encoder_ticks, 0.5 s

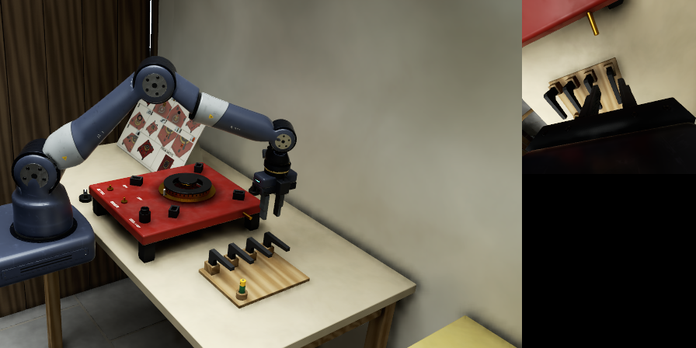R joints 33 54 52 2 75 -120, 554 -318 136, -1 4 -100, 100 -7 -1, 34. Torso joints 529. Base. Camera -394 -1350 870, 60 69 -41, 78 -62 9
2427,2662,2643,2066,2902,684,34,529,0,0,2048

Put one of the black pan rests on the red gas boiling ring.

2429,2681,2648,2064,2873,645,34,529,0,0,2048
